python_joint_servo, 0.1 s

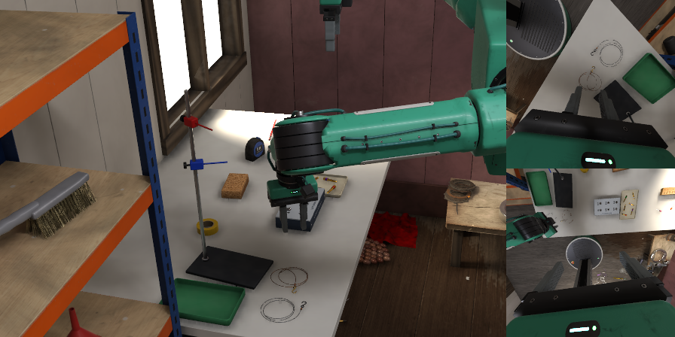R joints 120 46 -94 116 -63 97 -109, 467 -184 1317, 0 0 -100, 0 -100 0, 110. L joints 88 16 -117 94 86 -62 11, 542 27 922, 0 0 -100, 93 36 0, 34. Torso joints 768. Camera 293 1468 1890, 20 -85 -48, -98 -19 -6
right.servo_j([2.098, 0.801, -1.637, 2.021, -1.105, 1.691, -1.905])
right.gripper.move(0.110)
left.servo_j([1.537, 0.286, -2.047, 1.645, 1.496, -1.087, 0.186])
left.gripper.move(0.034)
torso.move(0.768)

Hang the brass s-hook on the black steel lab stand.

right.servo_j([2.099, 0.801, -1.636, 2.020, -1.104, 1.692, -1.905])
left.servo_j([1.444, 0.226, -2.089, 1.523, 1.448, -1.012, 0.010])
torso.move(0.766)
